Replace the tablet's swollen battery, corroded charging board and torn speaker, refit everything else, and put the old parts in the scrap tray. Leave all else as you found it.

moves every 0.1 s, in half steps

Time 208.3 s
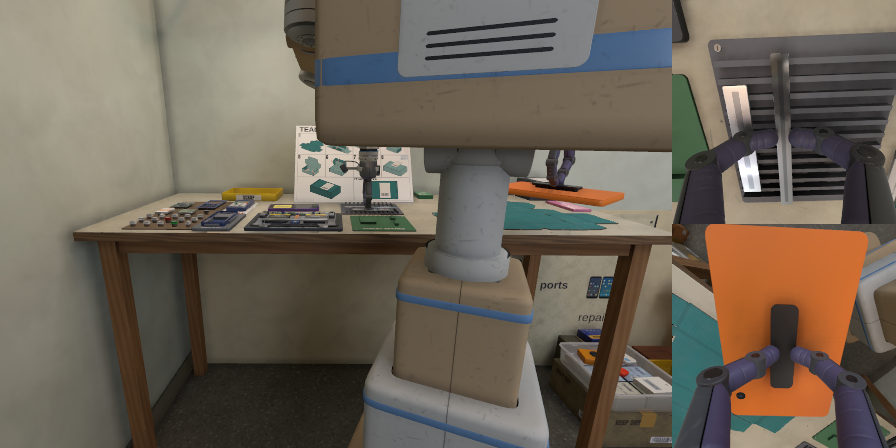C514 R620521443500600500421500439010t500487644i500514645e659424416 L522553519500600500499500600008t500512631i500487631e487457487

Lt500498497i500505496
Lt500496497i500507496
hold
Lt500495498i500507497
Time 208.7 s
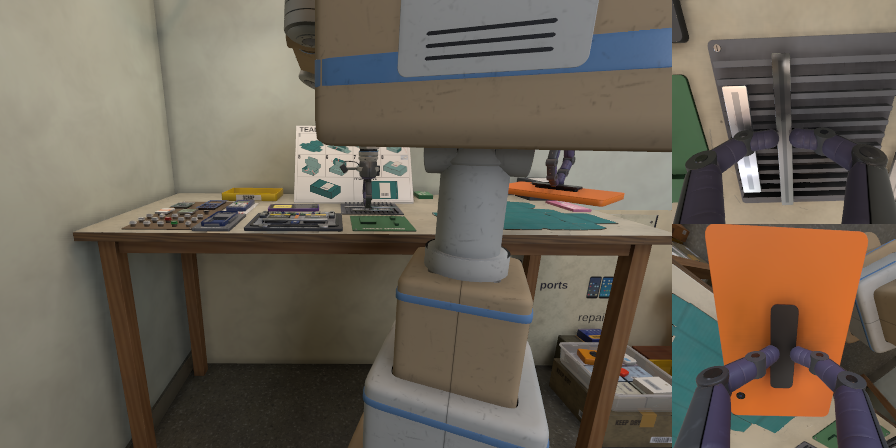C514 R620521443500600500421500439010t500487644i500514645e659424416 L522553519500600500499500600008t500513630i500488630e487457487

Lt500494497i500508496
L500494497i500509496
L500492497i500510495
L500488497t500493496i500511494
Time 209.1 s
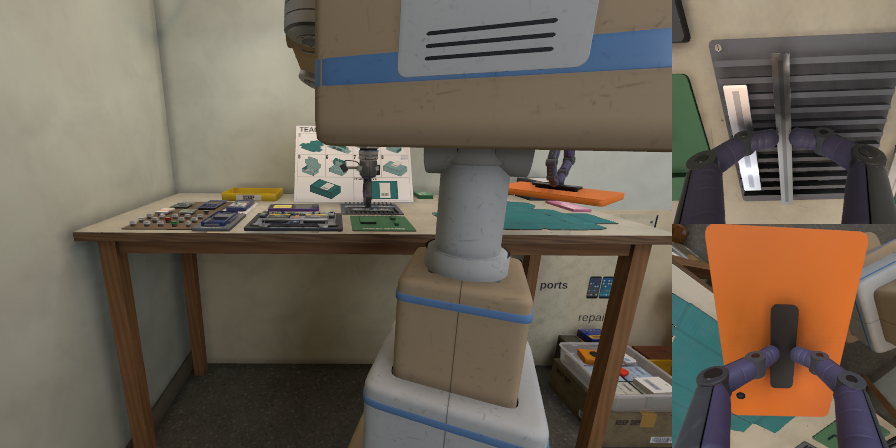C514 R620521443500600500421500439010t500487644i500514645e659424416 L522552519500600500499500600008t500513630i500488631e487456487

L499484496
L497478494t500492495i500513493
L489472489
L479466481
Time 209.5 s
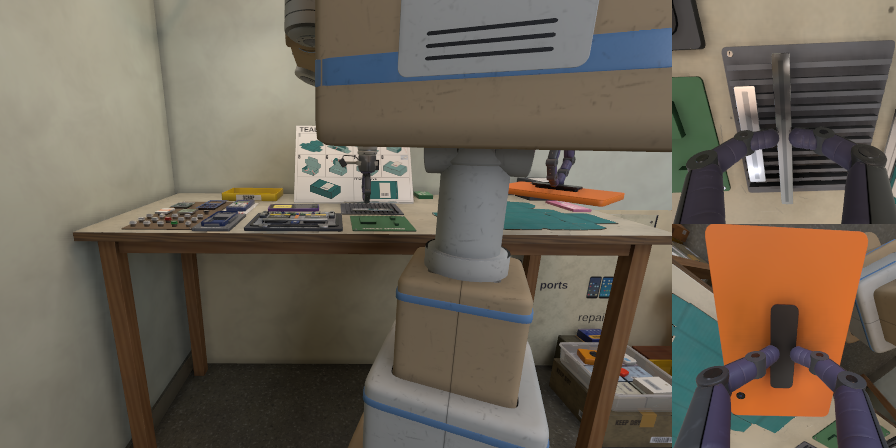C514 R620521443500600500421500439010t500487644i500514645e659424416 L520548518500600501499499600008t500513630i500488631e484454487

L459466464
L440472450
L428482441
L421490437
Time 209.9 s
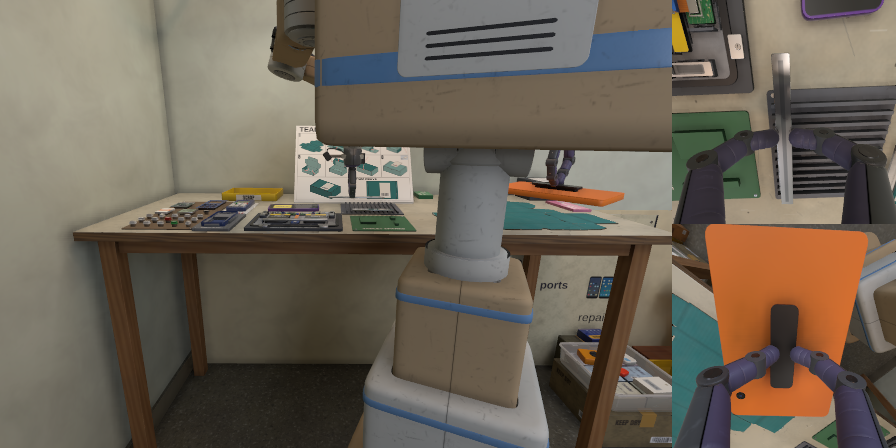C514 R620521443500600500421500439010t500487644i500514645e659424416 L507543508500600501499499600008t500513630i500488631e468451485

L419496434e417492469
L420498433
L421498434
L421498434
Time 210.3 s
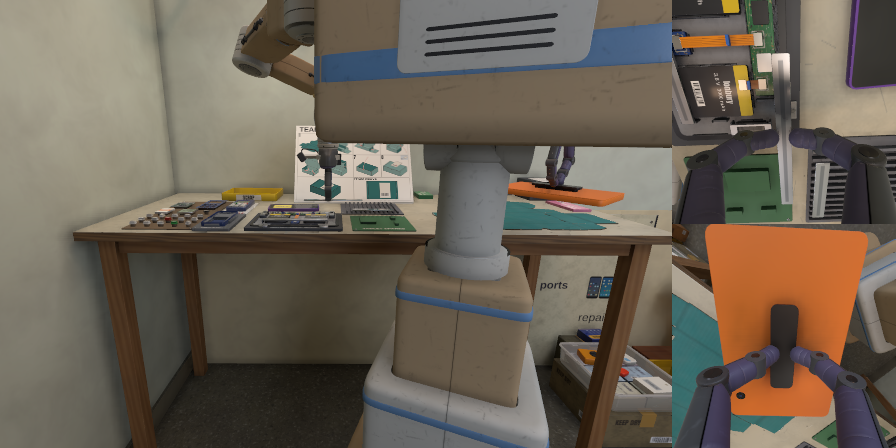C514 R620521443500600500421500439010t500487644i500514645e659424417 L490543494500600501499499600008t500513630i500488631e449450476

L421498434
L423500436
L426504438
L434508447
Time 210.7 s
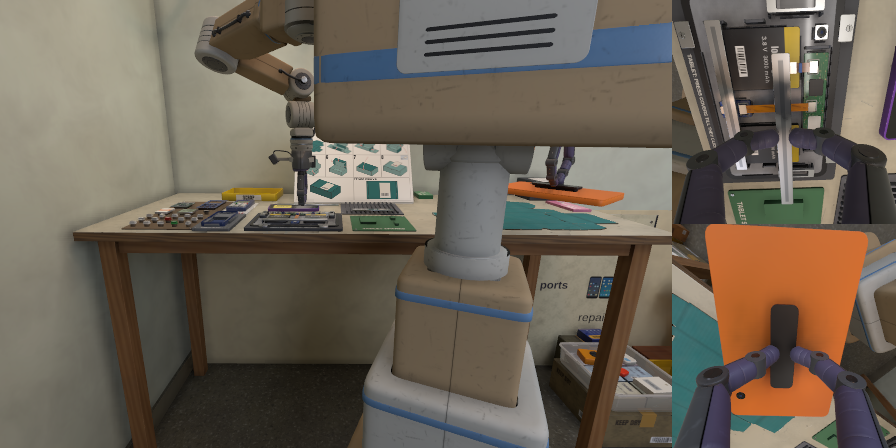C514 R620521443500600500421500439010t500487644i500514645e659424417 L474544481500600501499500600008t500513630i500488631e432450462

L454512461
L469514474
L487516487
L497514494
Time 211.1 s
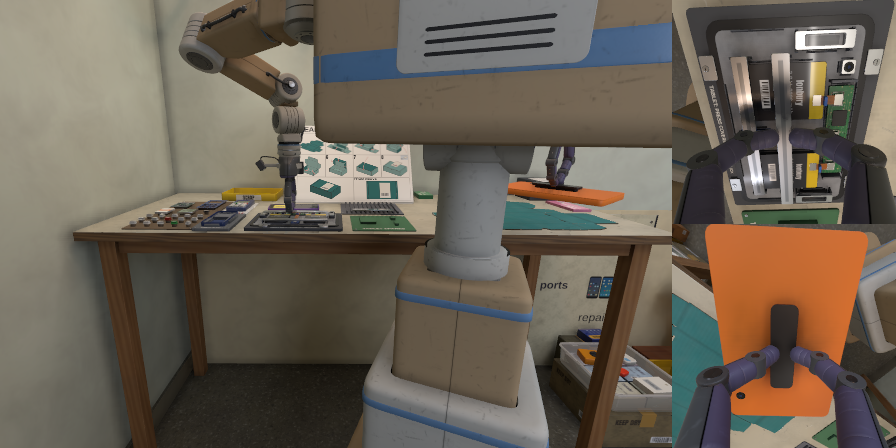C514 R620521443500600500421500439010t500487644i500514645e659424417 L468548477500600500499500600008t500513630i500488631e427450455

L500508497
L501500499
hold
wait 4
L503496500
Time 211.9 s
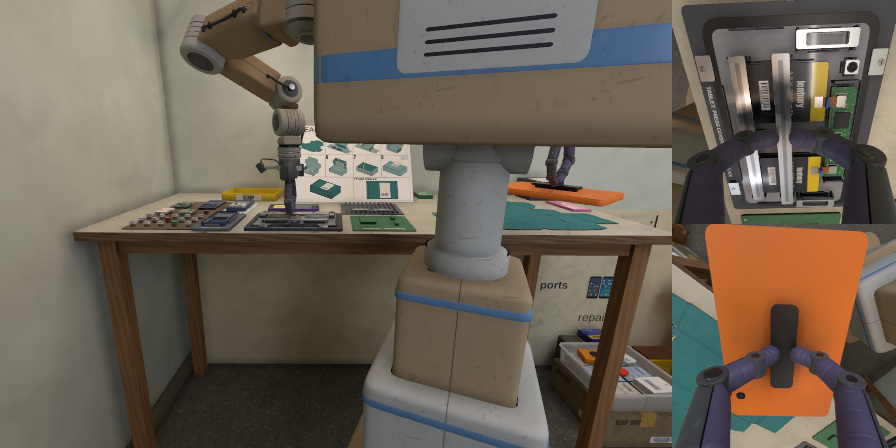C514 R620521443500600500421500439010t500487644i500514645e659424417 L468549477500600500499500600008t500513630i500488631e427451456

hold
hold
hold
L501500496
L501502496
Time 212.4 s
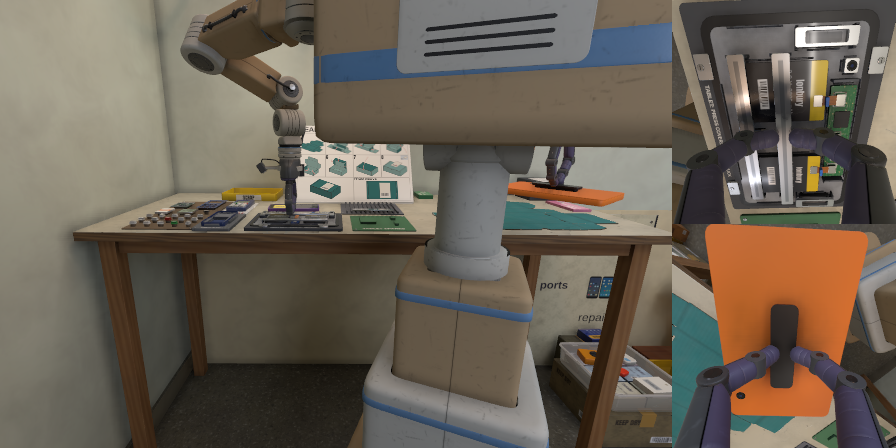C514 R620521443500600500421500439010t500487644i500514645e659424417 L468549477500600500499500600008t500513630i500488631e428451456

L500504497
L500504497
L500506497
L500508497
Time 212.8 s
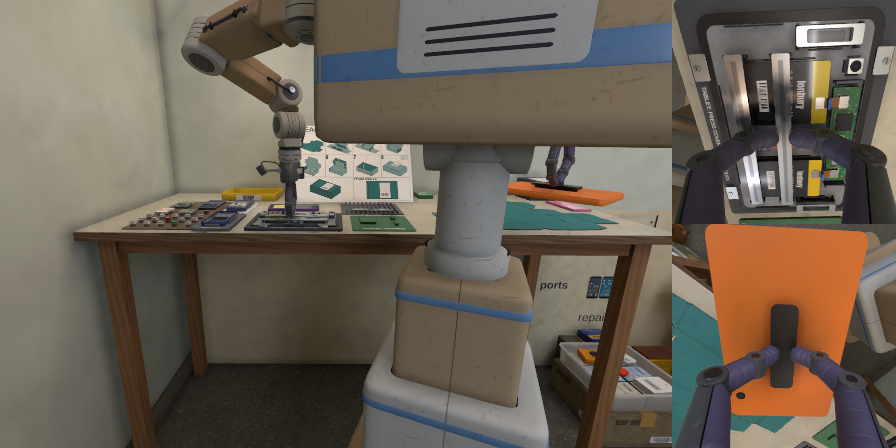C514 R620521443500600500421500439010t500487644i500514645e659424417 L468551477500600500499500600008t500512630i500488631e428451457

L500512497
L500516497
hold
L500512497
hold
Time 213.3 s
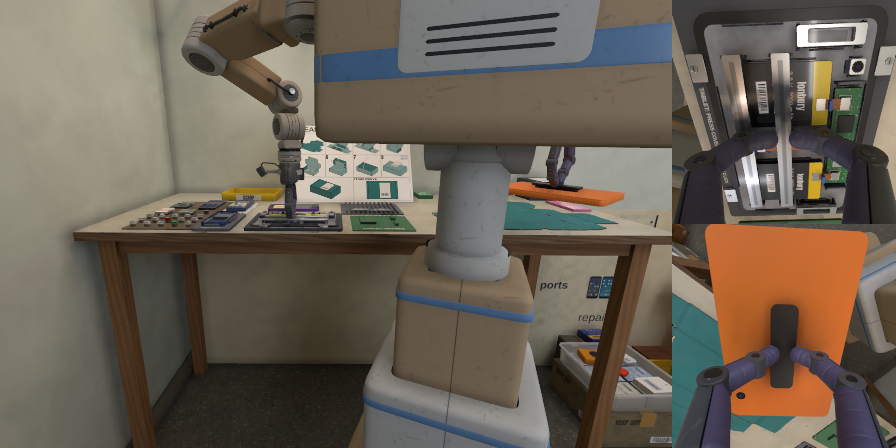C514 R620521443500600500421500439010t500487644i500514645e659424417 L468552477500600500499500600009t500513628i500487629e428451457

hold
L500504497t500496499i500507498
L500500497t500500501i500501500
L501496499t500502500i500498500
L501492499t500503500
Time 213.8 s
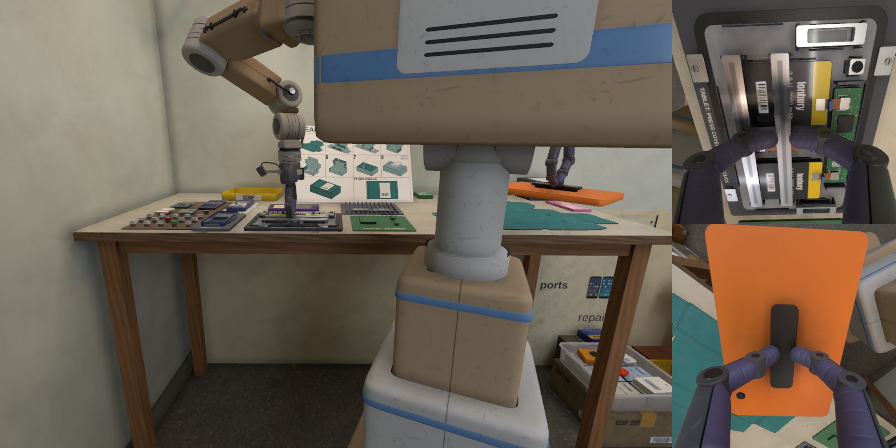C514 R620521443500600500421500439010t500487644i500514645e659424417 L468551477500600500499500600011t500514629i500486629e428451457

L501486496
L501484496i500498500
L500488497t500501501i500498501
Lt500501501
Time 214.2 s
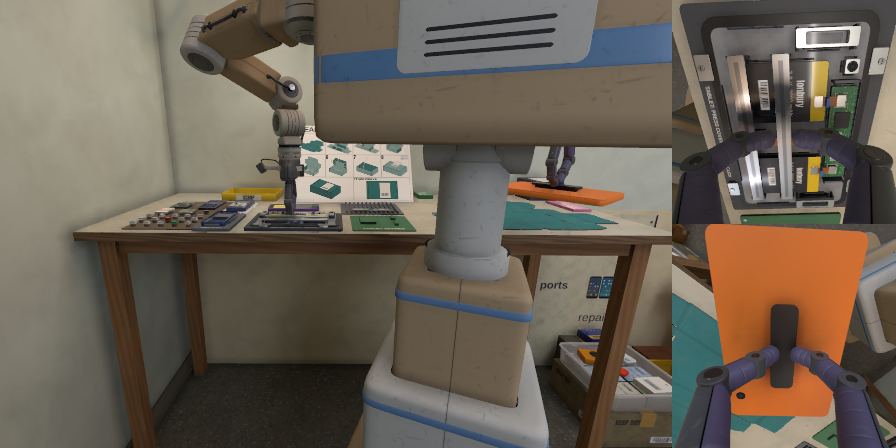C514 R620521443500600500421500439010t500487644i500514645e659424417 L468549477500600500499500600014t500516629i500485630e428451456

L501496499t500501501
hold
L504494499t500504500i500496500
L511484503
L523472509
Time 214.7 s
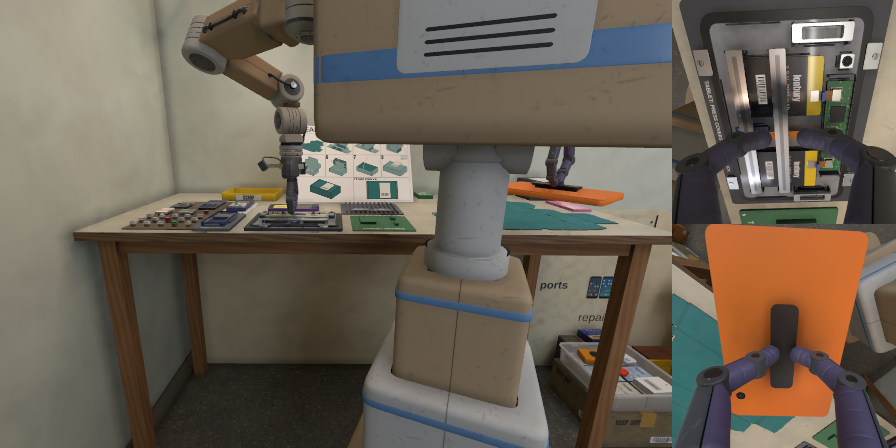C514 R620521443500600500421500439010t500487644i500514645e659424417 L469547478500600500499500600022t500520630i500481630e428451457

L541472522
L560476533
L573484540e562494569
L579490546
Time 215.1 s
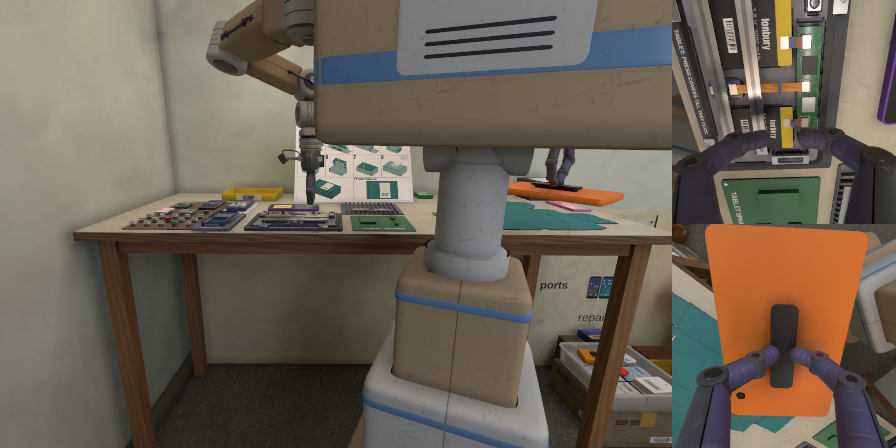C514 R620521443500600500421500439010t500487644i500514645e659424416 L481544484500600500499500600023t500520630i500480630e437450467

L579494546
L579496543
L579496543
L579496543
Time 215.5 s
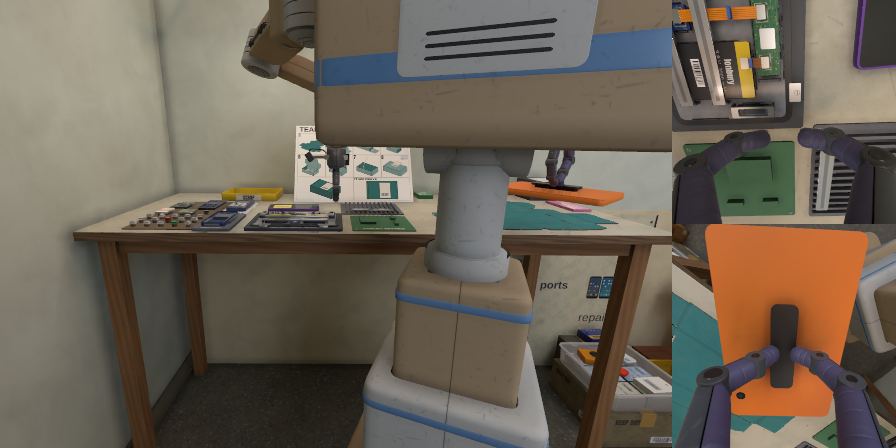C514 R620521443500600500421500439010t500487644i500514645e659424416 L500543496500600500499500600024t500520630i500480630e453450479

L580498545
L580500545
L575504542
L568510537
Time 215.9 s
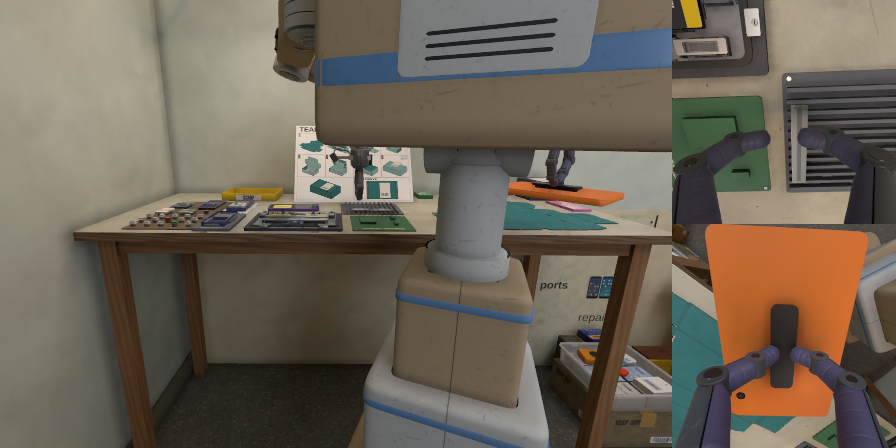C514 R620521443500600500421500439010t500487644i500514645e659424416 L516544506500600500499500600024t500520630i500480630e471451485

L549516527
L530518516
L514514506
L504510499
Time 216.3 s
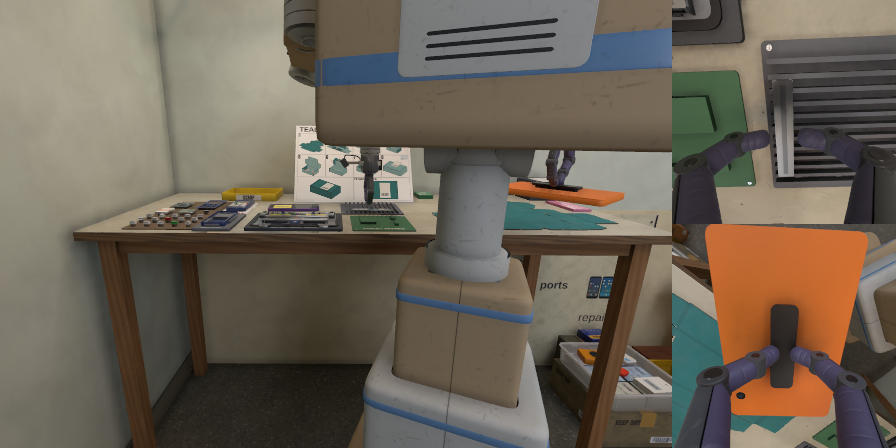C514 R620521443500600500421500439010t500487644i500514645e659424416 L522548509500600500499500600024t500520630i500480630e480454487

hold
hold
hold
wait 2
L497496497
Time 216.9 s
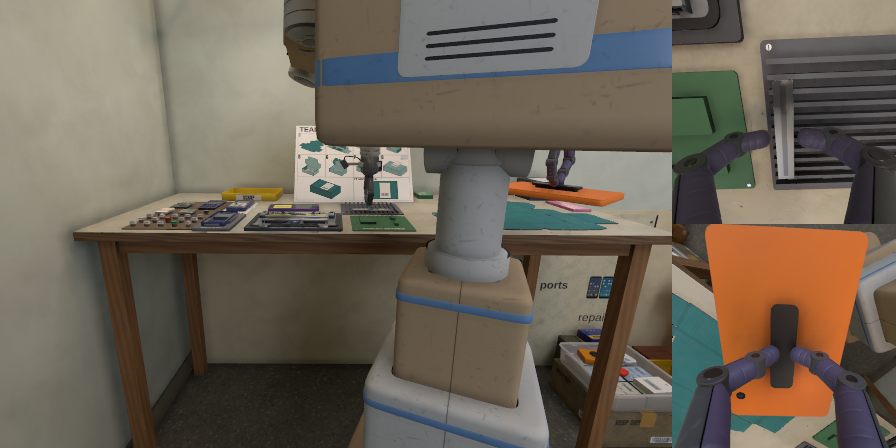C514 R620521443500600500421500439010t500487644i500514645e659424416 L522549509500600500499500600024t500520630i500480630e480454487

hold
hold
hold
L500506497
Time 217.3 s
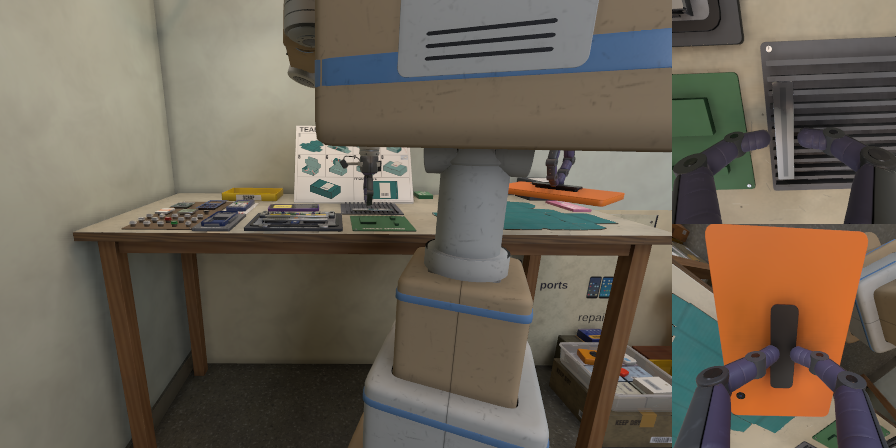C514 R620521443500600500421500439010t500487644i500514645e659424416 L522549509500600500499500600024t500520630i500480630e480454487

L500514497500502500500
L500516497
L500512497
L500506497
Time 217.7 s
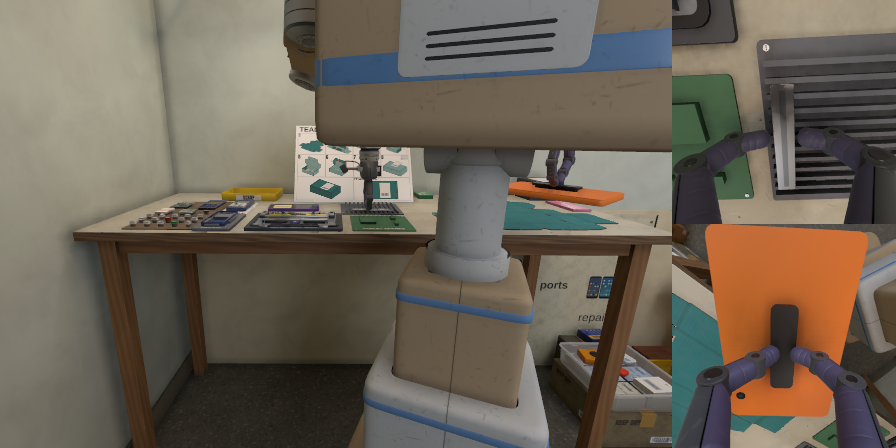C514 R620521443500600500421500439010t500487644i500514645e659424416 L522553509500600500500500600024t500520630i500480630e481456487

L500502497
L500500497
hold
hold
Lt500494500i500505500
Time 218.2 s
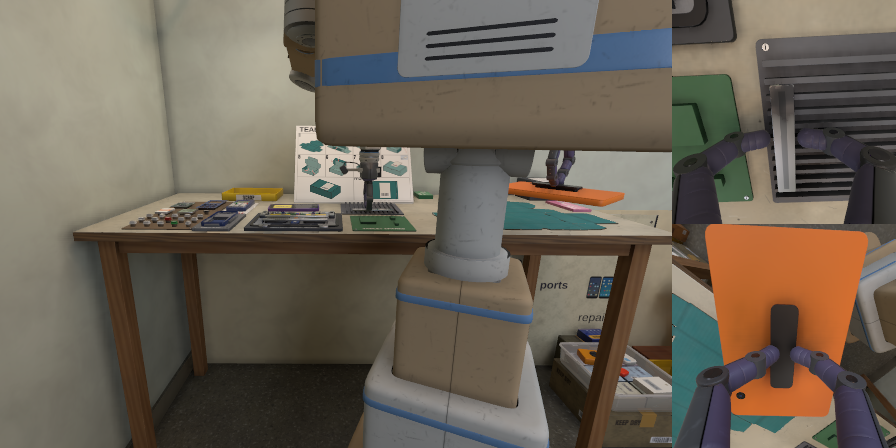C514 R620521443500600500421500439010t500487644i500514645e659424416 L522553509500600500500500600024t500520630i500480630e481457487

hold
Lt500495500
Lt500497500i500505500
Lt500501499i500502499
Lt500498497i500508496
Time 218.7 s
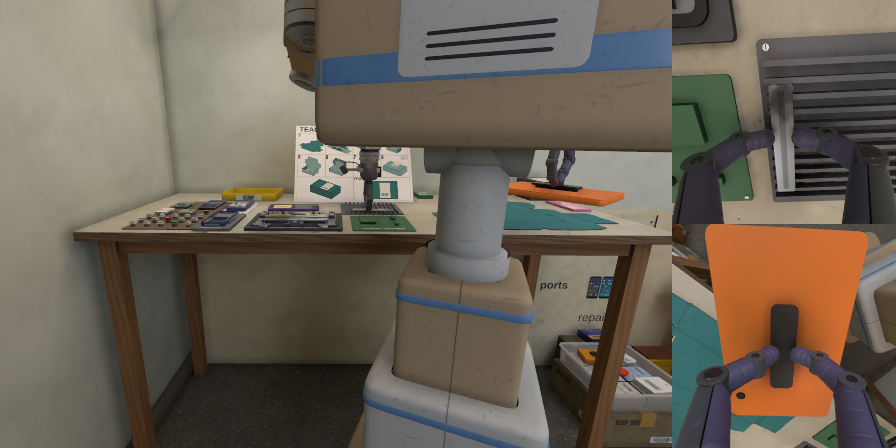C514 R620521443500600500421500439010t500487644i500514645e659424416 L522553509500600500500500600014t500515630i500484631e481457487

Lt500494495i500512493
Lt500492495i500512493
Lt500491495i500513493
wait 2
L500494497i500514493
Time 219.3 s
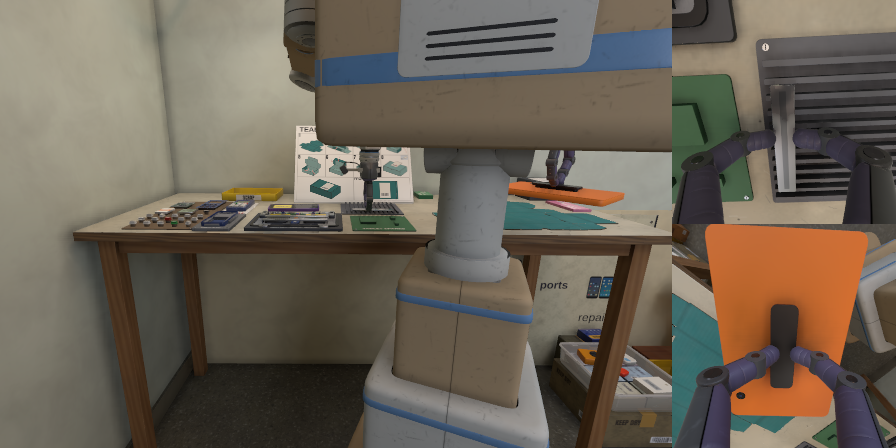C514 R620521443500600500421500439010t500487644i500514645e659424416 L522553509500600500500500600014t500516630i500485630e481457487

hold
L500492497
L500490497
L500484497
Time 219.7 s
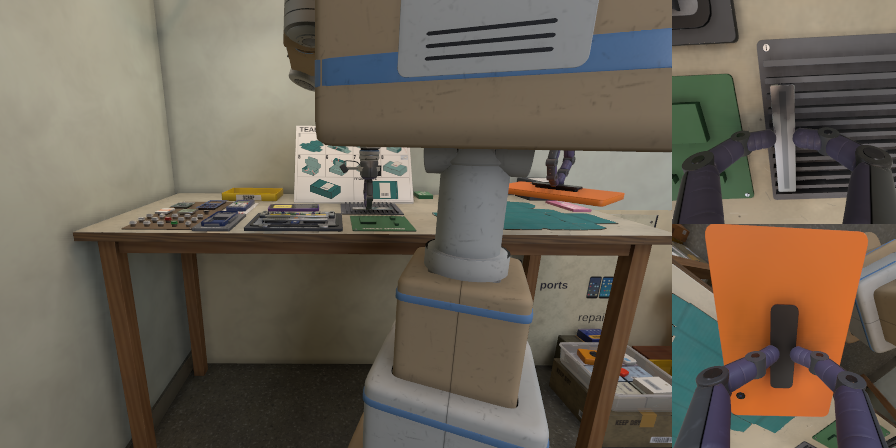C514 R620521443500600500421500439010t500487644i500514645e659424416 L522552509500600500500500600014t500516630i500485631e481456487

L497478497
L487472493
L475466488
L451466481
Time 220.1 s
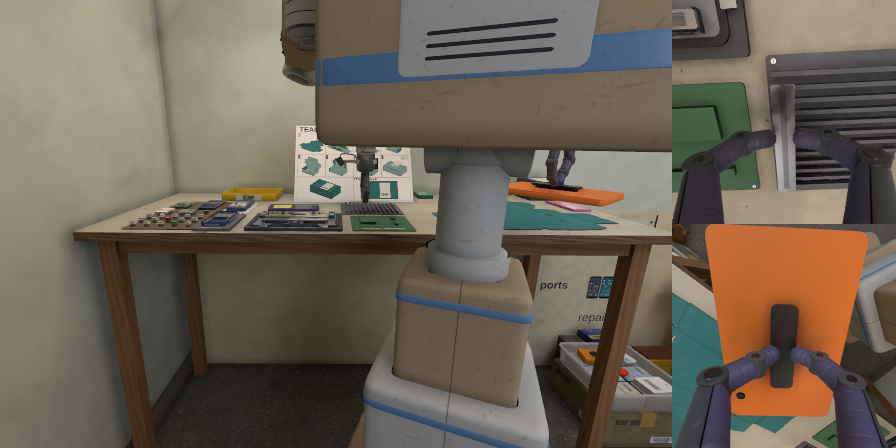C514 R620521443500600500421500439010t500487644i500514645e659424416 L518546508500600500500500600014t500516630i500485631e476453486

L428472472e431478487
L414484469e424482479
L408490467
L407496465
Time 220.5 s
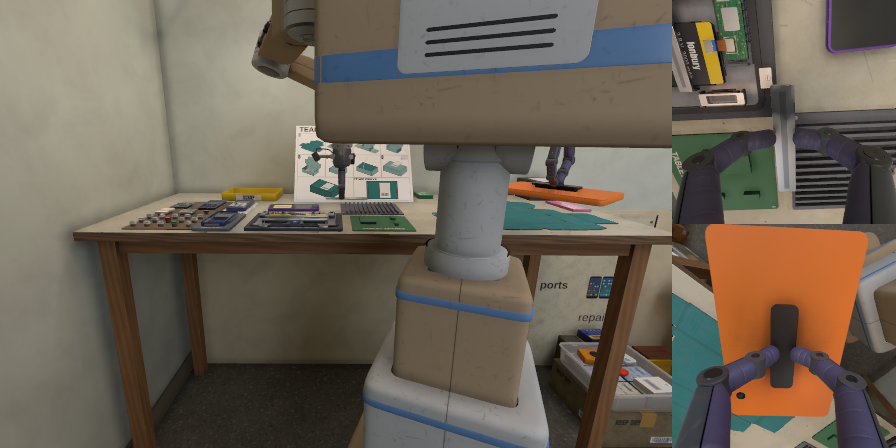C514 R620521443500600500421500439010t500487644i500514645e659424417 L499543502500600500500500600014t500516630i500485631e459449482

L406498467
L404498465
L408498467
L413502468
